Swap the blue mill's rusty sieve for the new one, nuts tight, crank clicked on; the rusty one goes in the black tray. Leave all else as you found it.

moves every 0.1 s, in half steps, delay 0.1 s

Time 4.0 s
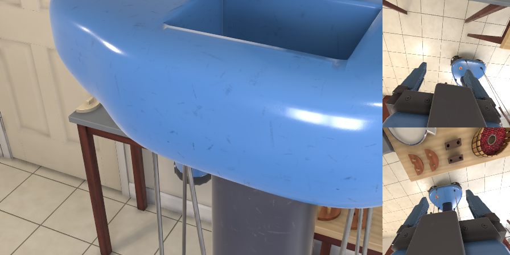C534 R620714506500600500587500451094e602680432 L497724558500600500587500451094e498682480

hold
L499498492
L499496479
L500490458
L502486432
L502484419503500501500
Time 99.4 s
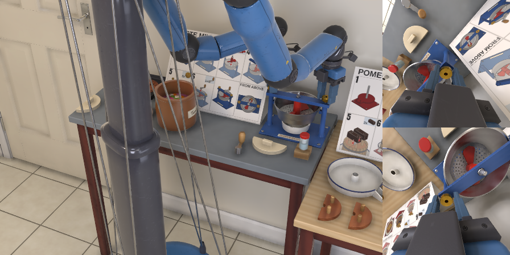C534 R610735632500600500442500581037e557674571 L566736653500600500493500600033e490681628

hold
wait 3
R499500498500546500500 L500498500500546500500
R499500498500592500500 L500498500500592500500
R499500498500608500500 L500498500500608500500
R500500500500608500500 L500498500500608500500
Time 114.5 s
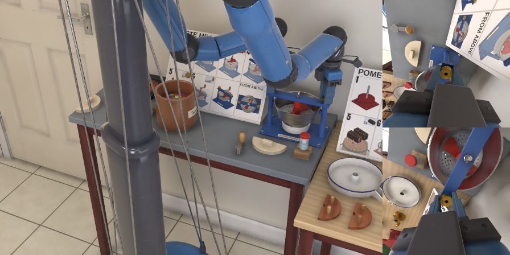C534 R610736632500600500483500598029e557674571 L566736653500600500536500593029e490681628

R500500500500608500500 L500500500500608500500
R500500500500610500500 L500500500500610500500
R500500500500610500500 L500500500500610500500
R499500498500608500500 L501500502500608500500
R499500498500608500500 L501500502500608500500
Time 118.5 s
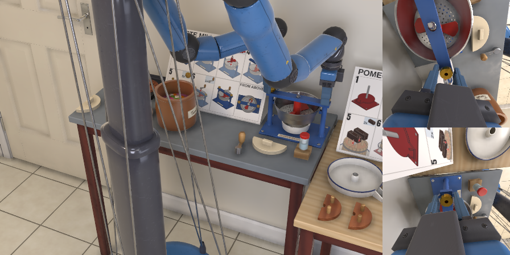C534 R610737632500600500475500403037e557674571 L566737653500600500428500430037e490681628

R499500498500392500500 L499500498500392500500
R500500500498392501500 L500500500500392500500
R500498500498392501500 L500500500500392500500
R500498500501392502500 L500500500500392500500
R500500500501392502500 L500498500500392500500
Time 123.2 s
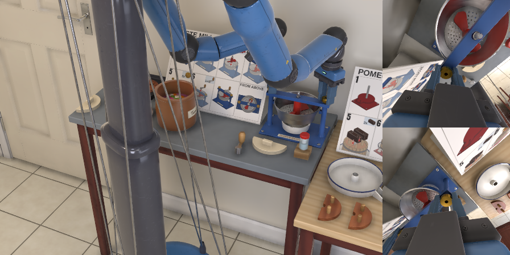C534 R610737632500600500543500410029e557674571 L566737653500600500490500400029e489681628

R499500498500574500500 L500500500500572500500
R500500500500568500500 L500500500500566500500
R500500500500562500500 L500500500500562500500
R500500500500538500500 L500500500500540500500
R500500500500514500500
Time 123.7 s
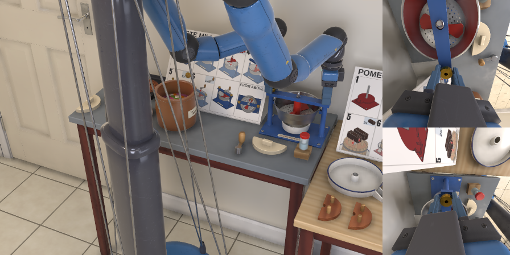C534 R610737632500600500474500403029e557674571 L566737653500600500428500431029e490681628

hold
hold
L500500500500526500500
L500500500500546500500
L500500500500534500500
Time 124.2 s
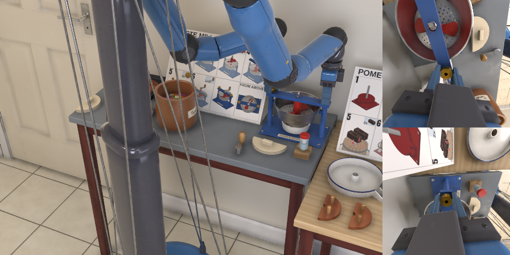C534 R610737632500600500469500405029e557674571 L566737653500600500422500437028e490681628

hold
hold
R500500500500524500500 L500500500500526500500
R500500500500542500515 L500500500500544500516
R500500500498530501500 L500500500500532500500
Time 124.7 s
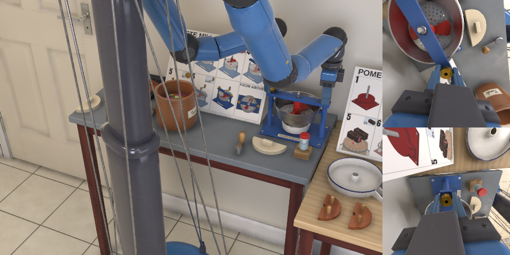C534 R610737632500600500462500408029e557674571 L566737653500600500409500459028e490681628

hold
hold
L500500500500504500500
hold
hold
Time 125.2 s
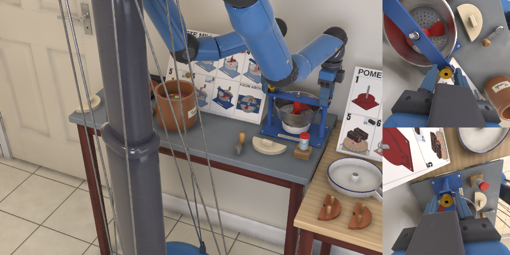C534 R610737632500600500450499413044e557674572 L566737653500600500404500472044e490681628

hold
R499486498 L499486498
R499476498 L499472498
R497472499 L494460500500496500500
R498474501500496500500 L485456501500494500500
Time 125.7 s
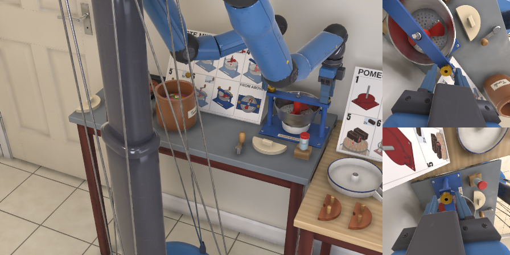C534 R610733632500600500450500413044e557674571 L566733653500600500404500472044e490681628

R500484500500466500500 L464472500500490500500
R500494500500434500500 L443490500501486502500
R500500500500420500500 L420500502501480502500
R498500501500418500500 L406506503500476500500
R497498499500418500500 L399508501500474500500
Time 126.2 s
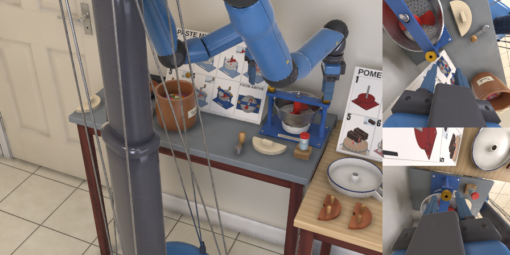C534 R610731632500600500497500400044e557674571 L551728653500600500409500459044e480685626

R497496499500424500500 L397506501500474500500
R497488499500452500500 L397506501501474502500
R490480497500480500503 L399506501501474502500
R472484493498488501500 L399506501500474500500
R451492487494486502500 L399506503500476500500
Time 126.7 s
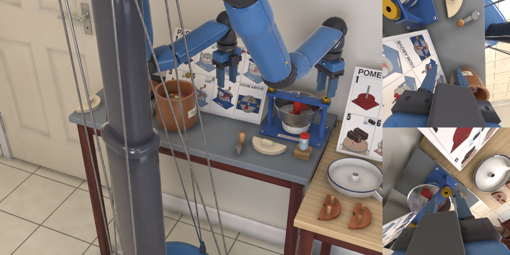C534 R608728631500600500543500410044e556675571 L523730654500600500422501437044e456688617

R427498483492478503500 L403506501499476503500
R410504478492472503500 L414504502501478502500
R403516476491470505500 L437504500501484502500
R403524476491468505500 L462502500501490502500
R405530475491468505500 L484502501
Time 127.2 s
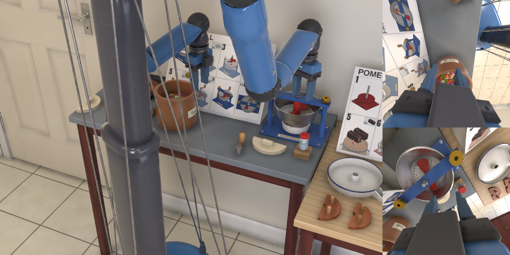C534 R585729626498600492563495423047e545681564 L500731654500600500436500424044e441686604

R407536477492468507500
R410540478492470507500 L500500500
R410544478492470507500
R410548478492468509500
R412550477492470509500
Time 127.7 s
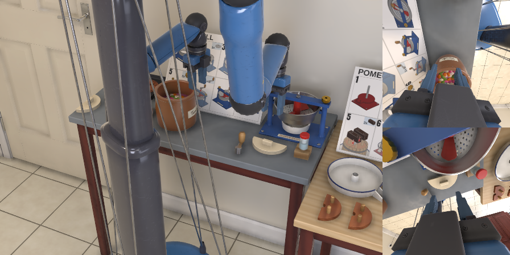C534 R560740620497599484584494446047e534685555 L499731654500600500436500423044e440686603

R414550478492470509500
R417552480493470511500
R428550482495474510500
R442544484496480508500
R465536491498488505500
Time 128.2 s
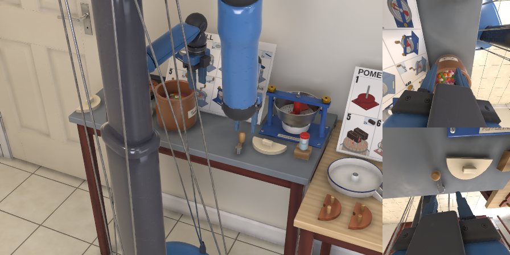C534 R538754614494597476596499471047e528687550 L499731654500600500436500423044e440686603

R484528497499494503500
R496516499
hold
hold
R500498500
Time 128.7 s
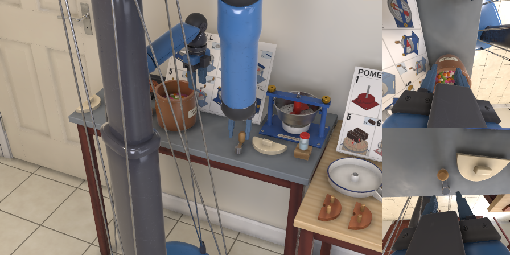C534 R534760613494597475597500475047e527687551 L499731654500600500436500423044e440686603

hold
hold
R499512498
R500526494
R499542490
R497554486
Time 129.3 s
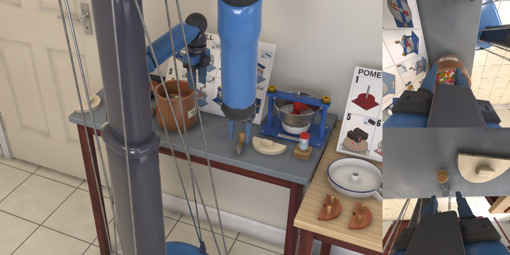C534 R534762613494597475597500475047e527687551 L499731654500600500436500423044e440686603

R495548487
R497530492
R499514496
hold
hold
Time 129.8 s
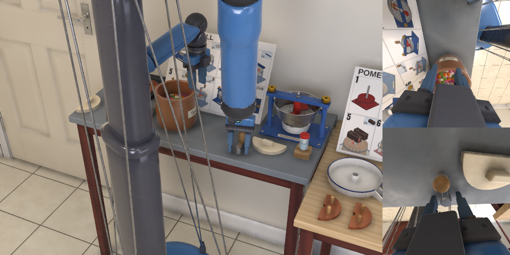C534 R533773610494597475597500475047e527687551 L499731654500600500436500423044e440686603

R500500500502500499460
R500500500500500500460
R500500500500500500460
hold
hold
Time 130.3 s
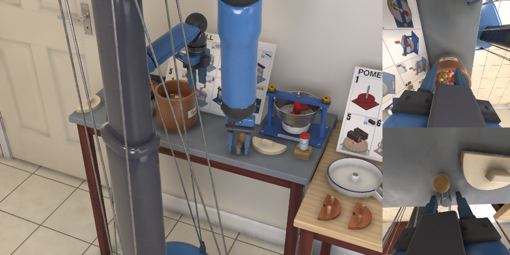C534 R534773610494597475597500475041e527687551 L499731654500600500436500423044e440686603

R500498500500500500466
hold
hold
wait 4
R500486500
R501466502
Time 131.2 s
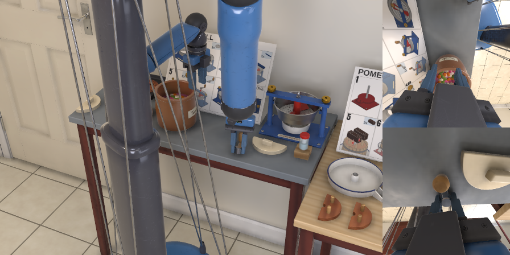C534 R534773610494597475597500475025e527687551 L499731654500600500436500423044e440686603

R506440504500502500500
R515420507501506497500
R531412517503510497500
R547414526505514496500
R558420535506518494500
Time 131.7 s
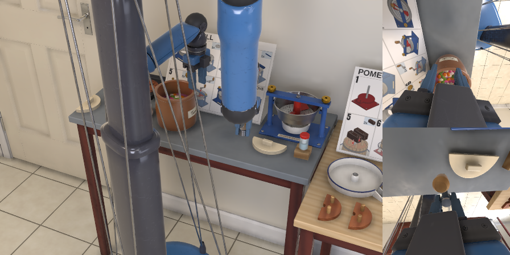C534 R538753613494597478595499470025e527687548 L499731654500600500436500423044e440686603

R566424539508520493500
R569428542510520492500
R572432543510520492500
R575438546509520495500
R579448547509520495500
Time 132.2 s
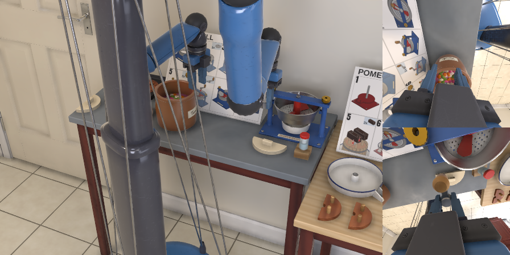C534 R557733624496599488588497452025e532686555 L499731654500600500436500423044e440686603

R584460549509520495500
R588472552511520494500
R585482551511520494500
R579488547509518495500
R558490535508514497500
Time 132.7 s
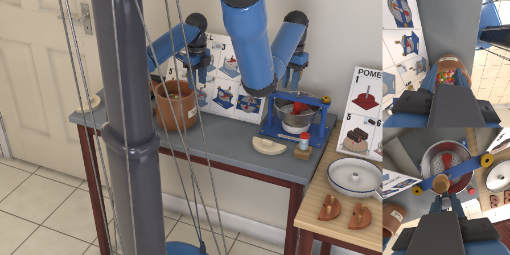C534 R581725638499600496577499436025e543680569 L499731654500600500436500423044e440686603

R537494521506508498500
R516498509
hold
hold
hold
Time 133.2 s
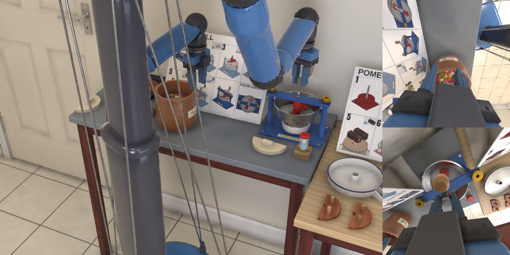C534 R588724642500600500573500432025e548676574 L499731654500600500436500423044e440686603

hold
hold
hold
R500510500
R500522500
R499534498
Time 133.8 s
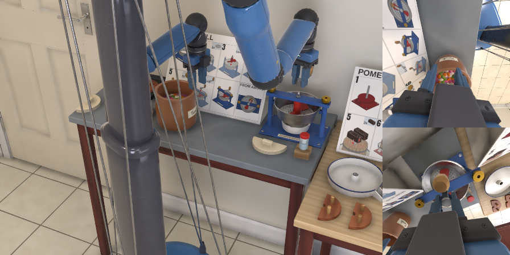C534 R588726642500600499573500432025e548676574 L499731654500600500436500423044e440686603

R499540498
R500534500
R500524500
R500516500
R497514499
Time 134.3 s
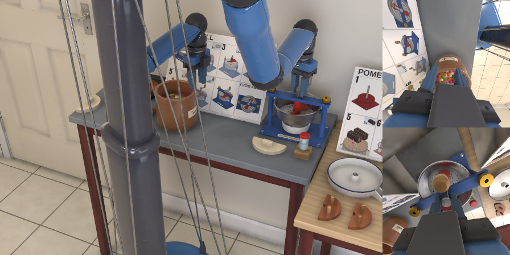C534 R588734642500600499573500432025e548676573 L499731654500600500436500423044e440686603

R498508501
R500502500
hold
hold
R500502500500502500510
R500502500500502500508
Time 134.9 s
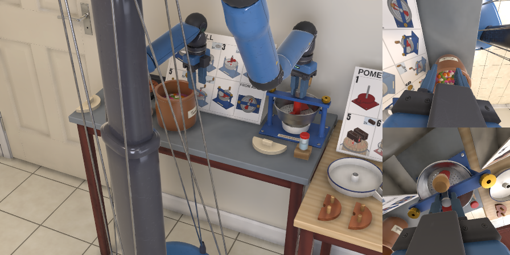C534 R588736642500600500573500432025e548676573 L499731654500600500436500423044e440686603

R499502498500500500500
hold
hold
hold
R500492500
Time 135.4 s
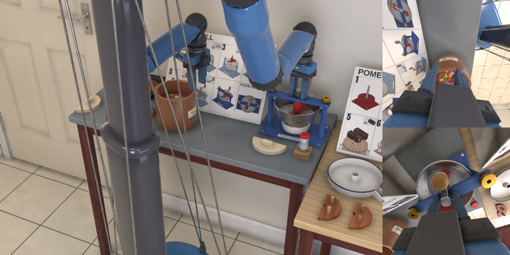C534 R588736642500600500573500431033e548677573 L499731654500600500436500423044e440686603

R500480500
R500470500
R500468500
R500476500
hold
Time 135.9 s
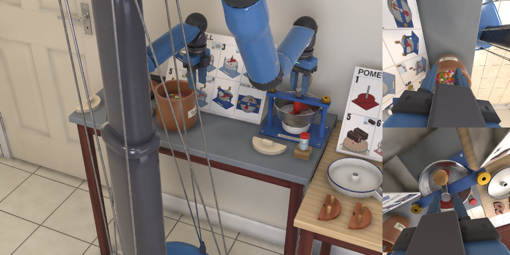C534 R588731642500600500573500432033e548677573 L499731654500600500436500423044e440686603

hold
R500500500500500500479
hold
hold
hold
hold
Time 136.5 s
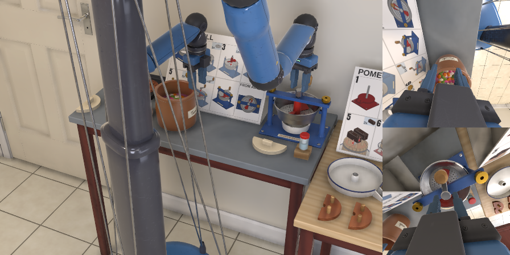C534 R588729642500600500573500432029e548677573 L499731654500600500436500423044e440686603

hold
hold
R500504500
R500508500
R500510500
R500510500
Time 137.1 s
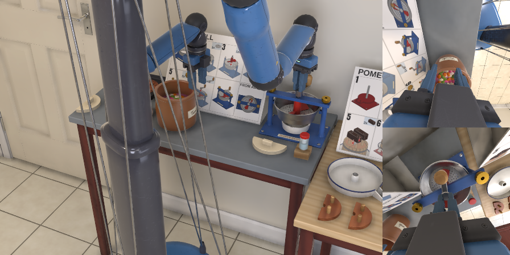C534 R588730642500600500573500432012e548677573 L499731654500600500436500423044e440686603

hold
hold
hold
R500514500
R500522500
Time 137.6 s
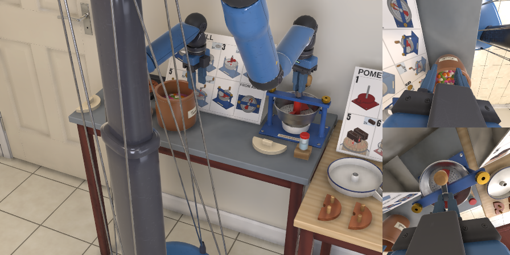C534 R588731642500600500573500431012e548676573 L499731654500600500436500423044e440686603

R499528498
R499534498
R502534499
hold
hold
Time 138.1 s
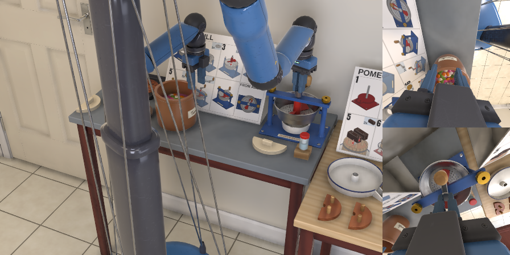C534 R588731642501600500573500431012e548676573 L498731654500600500436500423044e440685603

hold
R500518500
R500498500
R503462501
R502428499
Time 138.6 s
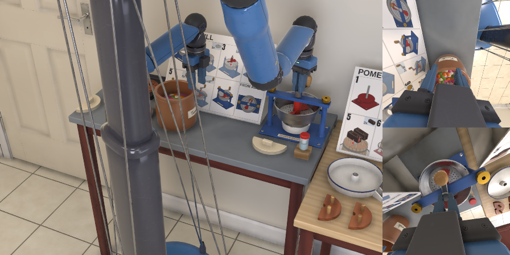C534 R588731642500600500573500431012e548677573 L499731654500600500436500423044e440686603

R501432485500498500500
R504456467500494500540
R509484440500490500540
R516506418500486500540
R522516404500484500540
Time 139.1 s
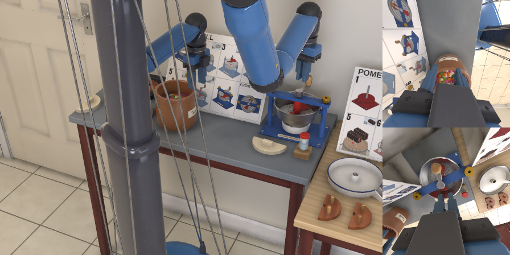C534 R589718635500600500576500435012e547678569 L499731654500600500436500423044e440686603

R525520394498484501540
R523520393498484501540
R521518394500482500529
R519518396500482500500
R518518405498484501500
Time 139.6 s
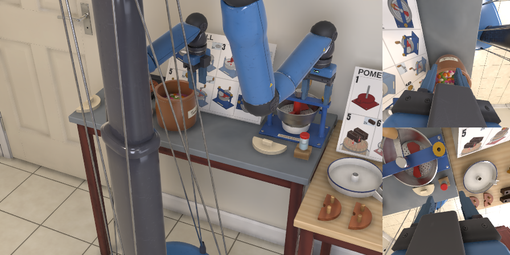C534 R595723606500600500585500448069e541685551 L499731654500600500436500423044e440686603

R515514427497488499500
R512508456499492498500
R506504481
R501502496
hold
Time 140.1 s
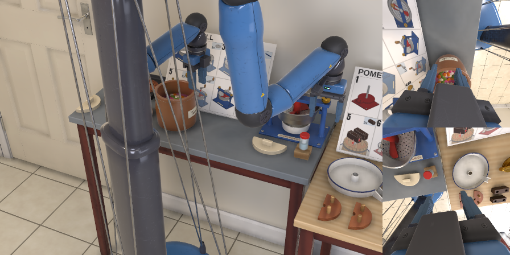C534 R599725590500600501590500457070e537687543 L499731654500600500436500423044e440686603

hold
hold
hold
hold
hold
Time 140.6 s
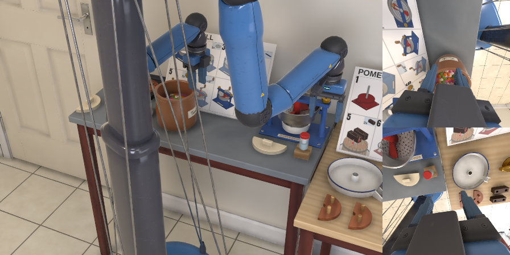C534 R598726590500600500590500456070e537687543 L499731654500600500436500423044e440686603

hold
hold
hold
hold
hold
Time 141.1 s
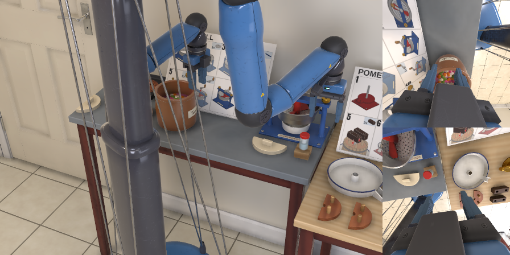C534 R598726590500600500590500456070e537687543 L499731654500600500436500423044e440686603

done
